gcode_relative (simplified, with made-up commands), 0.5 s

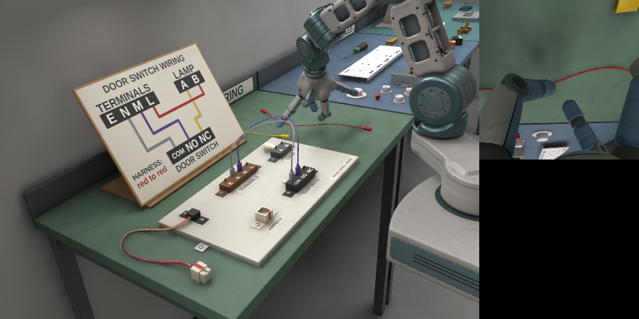R 595 -188 54, 22 -36 -91, 86 -37 36, 20, tips 0 -19 158, 125 0 138, 0 20 158, -124 0 138. Base. Camera -186 862 601, 65 -60 -47, -70 -71 -8

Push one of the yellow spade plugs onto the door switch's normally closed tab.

G91 G1 X12.8 Y34.4 Z23.0 A6.5 B4.5 C43.5 S20.1
